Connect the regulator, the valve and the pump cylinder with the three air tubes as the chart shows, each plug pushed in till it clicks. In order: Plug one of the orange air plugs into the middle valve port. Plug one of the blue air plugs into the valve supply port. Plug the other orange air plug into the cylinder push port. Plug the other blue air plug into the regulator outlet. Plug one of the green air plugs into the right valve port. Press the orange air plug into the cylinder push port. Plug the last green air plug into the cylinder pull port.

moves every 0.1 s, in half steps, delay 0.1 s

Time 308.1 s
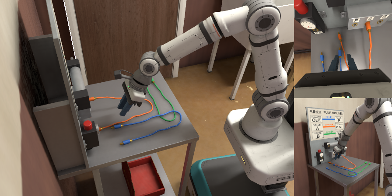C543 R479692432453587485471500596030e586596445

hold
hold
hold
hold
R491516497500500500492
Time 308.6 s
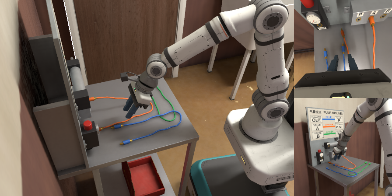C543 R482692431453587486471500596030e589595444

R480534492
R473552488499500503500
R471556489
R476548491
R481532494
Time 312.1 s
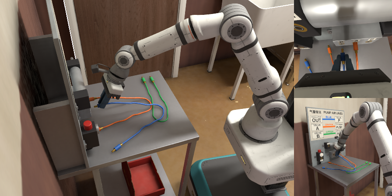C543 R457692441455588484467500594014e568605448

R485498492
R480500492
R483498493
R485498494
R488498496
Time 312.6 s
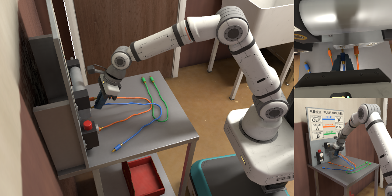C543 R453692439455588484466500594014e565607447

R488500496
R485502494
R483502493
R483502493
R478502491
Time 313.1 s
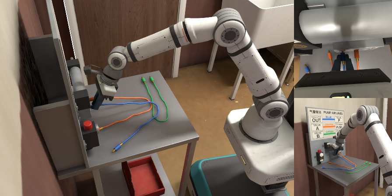C543 R451691438455588484467500594014e563609447

R476502491
R481502494
hold
hold
R490502495
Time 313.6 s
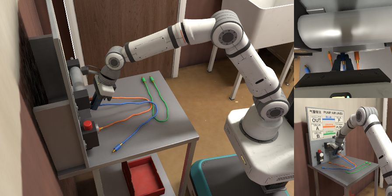C543 R449691438456589484466500594014e561610447

R497502499
R500500500
R503500501
hold
hold
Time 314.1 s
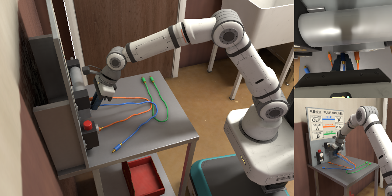C543 R449692438455588484467500594014e563609447

R502500499500500500516
R502498499
R509486501
R520472502502498499500
R534470489503492501500
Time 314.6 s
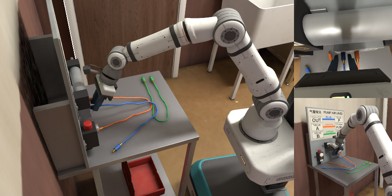C543 R450690438454588484466500594030e563609447

R546480472506482504500
R545502458508476506500
R537522454508476506500
R526530458506482504500
R519524468503488503500
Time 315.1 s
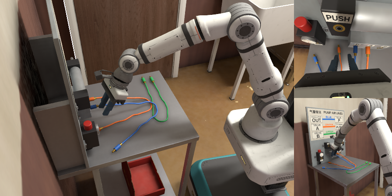C543 R461690429454587481451493587030e572603444

R511512484501494502500
R504504494
hold
hold
hold
R489518497500498500497
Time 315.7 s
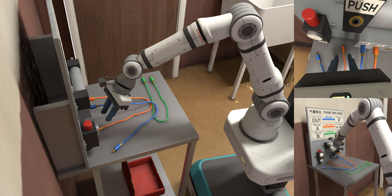C543 R463692426453586480448492585030e573602443

R479540492
R468560487
R466566486502500499500
R471554489
R480538492
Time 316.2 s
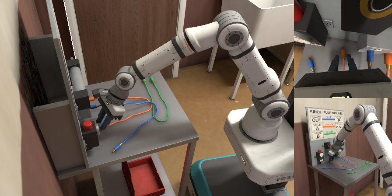C543 R456705424454587481447491585027e564608442

R492516496
R497506499
hold
R500500500500500500473
hold
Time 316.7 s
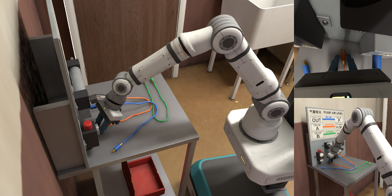C543 R454708423454587481447491585027e560611441

hold
hold
hold
hold
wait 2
R512486504
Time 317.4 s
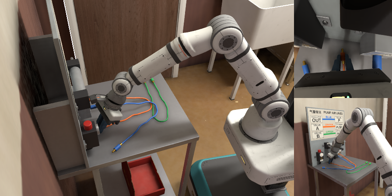C543 R454708423454587481447491585013e560611441

R524470509499502498500
R537446515497506499500
R539430516497510497500
R535414516497514497500
R526408515496516495500
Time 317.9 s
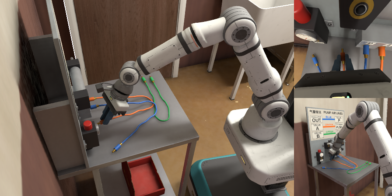C543 R461696426454587481452493587013e569605443

R519404513494518496500
R513404513494516496500
R504410507494514496500
R495422504497512497500
R482448497
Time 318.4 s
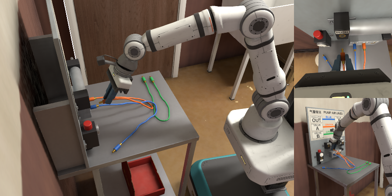C543 R465670429455588484466499594013e581598444

R477472493500502500500
R481492494
hold
hold
hold
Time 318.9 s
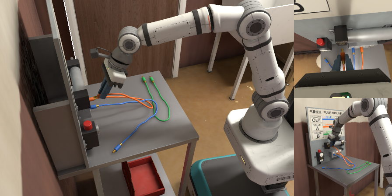C543 R461666428455588484466500594013e578600443

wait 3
R491500497
R484500495
R481500494
R485500494
R485500494
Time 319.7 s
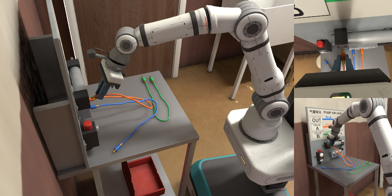C543 R459666427455588484466500594013e576601443

R485500494
R486500496
R484500495
R484500495
R481500494
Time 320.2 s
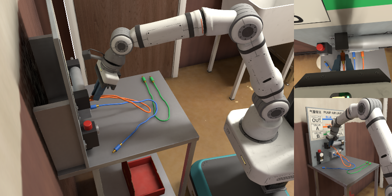C543 R456666426456588484466500594013e572603442

R477500493
R474500492
hold
hold
hold
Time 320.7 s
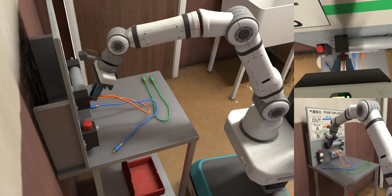C543 R454666425457589485466500594014e570605442

R489500497
R496500499
R500500500
R501500502
R503500501
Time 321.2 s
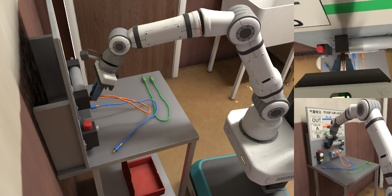C543 R454666425455588484466500594013e571603442

hold
hold
R501500502500500500517
R503496501
R511482503
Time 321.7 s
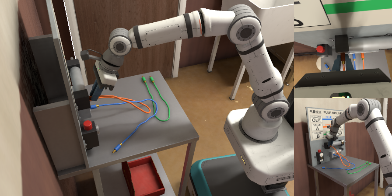C543 R454666425455588484466500594018e572603442

R528470501500496500500
R549490490500484500500
R561524475500472500500
R556550467499464498500
R546560466497462499500
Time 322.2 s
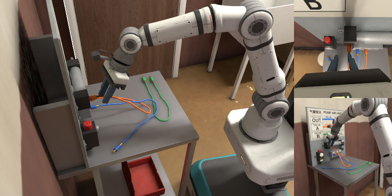C543 R465667422457587478453499588031e579599443

R542568467497462499500
R540566468498462501500
R542564467498462501500
R544566467500464500500
R537560471500472500500
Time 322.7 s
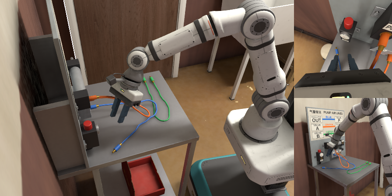C543 R477686413468587463424500565030e580599442

R530546477500482500500
R517526488499490498500
hold
R500500500
hold
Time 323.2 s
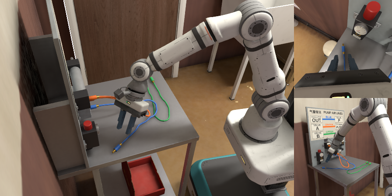C543 R481692410472587460419500558030e579599442

hold
hold
R494518494498500501497
R487540485
R479560475
R478566472
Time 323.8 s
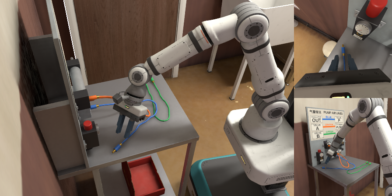C543 R479698407472587460419501558027e576601441

R482556477499500503500
R488538483
R495516491
hold
hold
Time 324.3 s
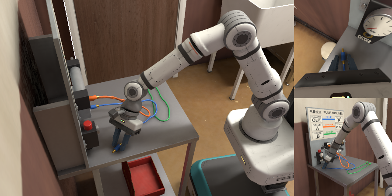C543 R475708403471587459419500558027e568606438

R501500502500500500473
R500500500
hold
hold
hold
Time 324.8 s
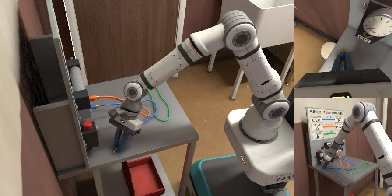C543 R475708403471587459419500558014e568606438

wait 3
R501482502500504500500
R499466503502512499500
R499454503502526499500
R496454506502540499500
R495454510502548499500
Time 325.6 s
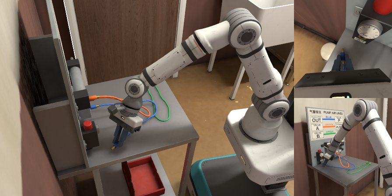C543 R475703403467587463425500566014e572604438

R496456512502552499500
R491462516500552500500
R484470516500546500500
R473482509500532500500
R470494497502516499500
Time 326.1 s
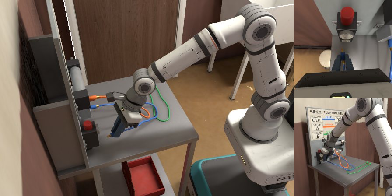C543 R473692407455587480460500591014e579600436

R479500494500506500500
hold
hold
hold
hold
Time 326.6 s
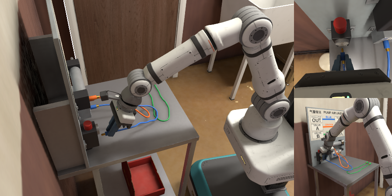C543 R469691406454587484467500594014e577601435

R494498500
R487498500
R484500497
R485500494
R485500494
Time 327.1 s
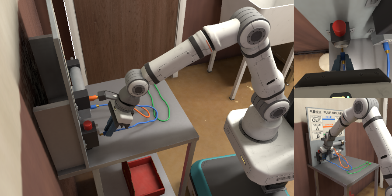C543 R467691406454587484467500594014e575602435

R486500496
R486498496
R485498494
R483500493
R481500494
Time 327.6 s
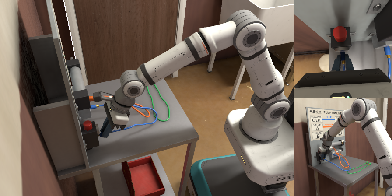C543 R463691405455588484466500594014e572604434

R479500492
R476500491
R481500494
hold
hold
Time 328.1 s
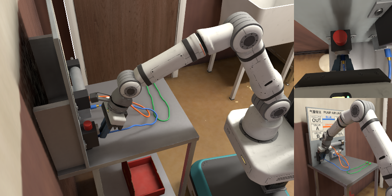C543 R462691404456588484466500594014e570605433

R489498497
R496498499
R500498500
R503498501
hold
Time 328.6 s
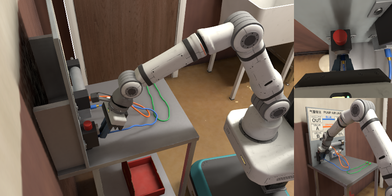C543 R462691404454588484466500594014e571605434

hold
R503498501500500500516
hold
R501498502
hold
hold
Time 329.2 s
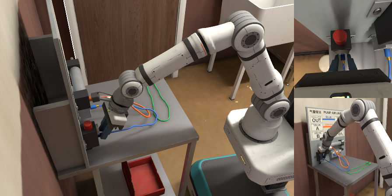C543 R462691404454587484466500594030e571604434

hold
R502496499
R512482504500502500500
R523464511500504500500
R541450528500512500500
R556446547500520500500
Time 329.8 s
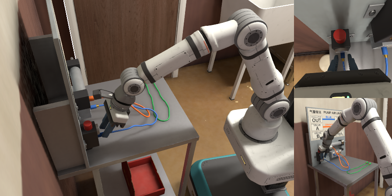C543 R464688405454587484468500595030e574602435

R570456563500528500500
R573470573500536500500
R573480579502540499500
R576480582502544499500
R576480582502546499500
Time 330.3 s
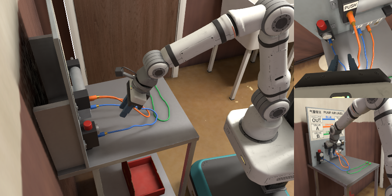C543 R482678422451587497494500600030e594593440

R576480582500548500500
R576482584500552500500
R578482584502552499500
R578482584502552499500
R576482584502554499500
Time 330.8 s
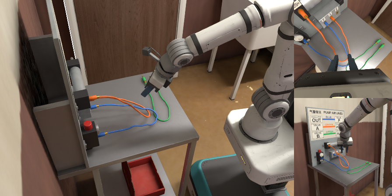C543 R504673446455587520541500591030e617589445

R571488588502554499500
R558500592502552499500
R523522594500550500500
R486542591500548500500
R458558583501544497500
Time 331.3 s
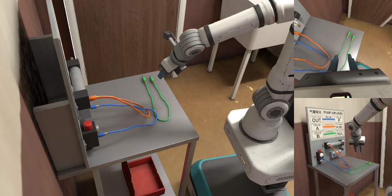C543 R518673466467587536575501566030e623589446

R449562576502542499500
R448560572502536499500
R451558567502530499500
R459548556500522500500
R469534540501516502500
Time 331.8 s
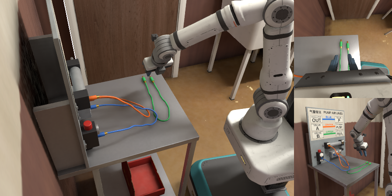C543 R506687486483587546593499536030e596593450

R482518523
hold
hold
hold
hold
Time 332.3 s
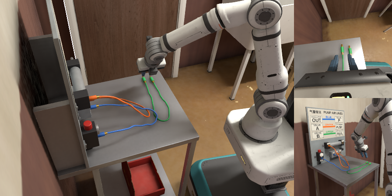C543 R502692492485587547596500530030e589595452

R494520508500500500496
R491540516
R485562526499498498500
R485566532
R489558529498500501500
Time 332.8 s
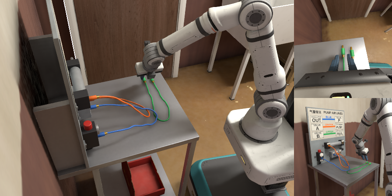C543 R499702496486587547595500530026e583597454

R494538519
R499518509
hold
hold
R500498500500500500474
hold
